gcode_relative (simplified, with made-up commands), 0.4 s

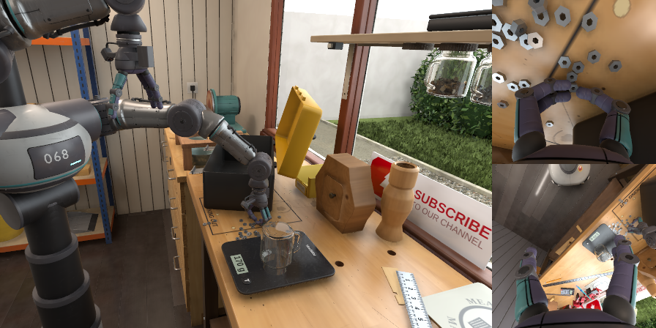R 324 23 357, 0 0 -100, 0 100 0, 83, tips 0 -50 96, 8 49 97, -8 49 97. L 427 320 -2, -1 0 -100, -96 27 1, 5, tips 0 8 83, 8 -8 84, -8 -8 84. Camera 722 -346 462, -42 83 -37, 89 46 3

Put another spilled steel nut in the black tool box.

T2 G91 G1 X-0.7 Y-0.3 Z10.3 A0.0 B0.0 C0.0 S1.8
T2 M100 (thumb) 0.0 -1.7 -0.3
T2 M100 (index) 0.0 1.1 0.0
